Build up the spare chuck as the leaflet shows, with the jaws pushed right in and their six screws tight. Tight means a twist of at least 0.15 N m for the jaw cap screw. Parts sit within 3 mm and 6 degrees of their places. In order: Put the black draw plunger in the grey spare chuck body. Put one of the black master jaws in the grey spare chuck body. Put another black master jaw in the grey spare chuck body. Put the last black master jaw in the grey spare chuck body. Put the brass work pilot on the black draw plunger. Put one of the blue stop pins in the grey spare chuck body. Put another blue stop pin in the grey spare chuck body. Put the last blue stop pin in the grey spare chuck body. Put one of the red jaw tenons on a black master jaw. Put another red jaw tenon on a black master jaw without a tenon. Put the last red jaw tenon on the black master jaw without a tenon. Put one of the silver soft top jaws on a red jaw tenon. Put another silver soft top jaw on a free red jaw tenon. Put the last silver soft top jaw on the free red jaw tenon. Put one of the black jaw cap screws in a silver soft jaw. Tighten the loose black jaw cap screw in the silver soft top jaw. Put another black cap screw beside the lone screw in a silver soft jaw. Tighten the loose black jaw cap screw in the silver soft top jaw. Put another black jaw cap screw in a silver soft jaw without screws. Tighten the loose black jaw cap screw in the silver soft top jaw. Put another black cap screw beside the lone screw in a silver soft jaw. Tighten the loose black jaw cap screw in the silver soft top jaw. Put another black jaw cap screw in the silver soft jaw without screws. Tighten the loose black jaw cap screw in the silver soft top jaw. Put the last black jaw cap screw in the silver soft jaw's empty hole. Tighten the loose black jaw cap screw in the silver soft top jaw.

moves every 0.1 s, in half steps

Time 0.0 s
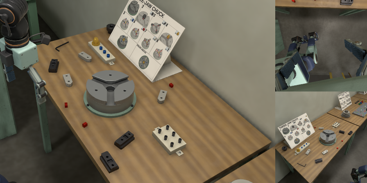C542 R430682449500600501577501436138e348585460

R500500500500500500460
R504502515500498500460
R513506540500494500460
R520510569500490500460
R525514595500486500460
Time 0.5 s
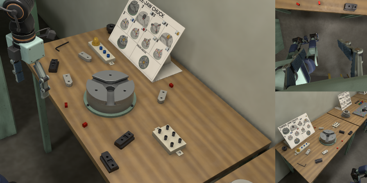C542 R433683459499600500580501440099e350584461

R523518612500484500463
R520522623502480499500
R514524623502478499500
R508526624502476499500
R502526624502476499500
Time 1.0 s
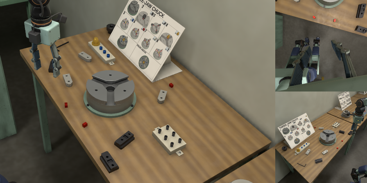C542 R438690492499600500590501457069e360585467

R493526622502476499500
R487528624501474498500
R485530623502472499500
R481530618502472499500
R475532617504472499500
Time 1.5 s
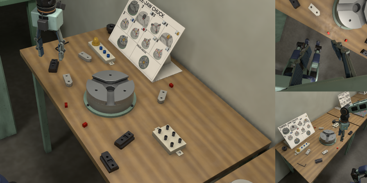C542 R434698525499600499598500481069e370587477

R470532616504472499500
R468532615502472499500
R464534614502472499500
R460534615502472499500
R457534614502472499500
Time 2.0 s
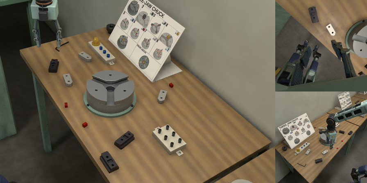C542 R424707556500600499600500507069e379593492

R457534612502472499500
R458534609502472499500
R456534610502472499500
R457538612502472499500
R456538610502474499500
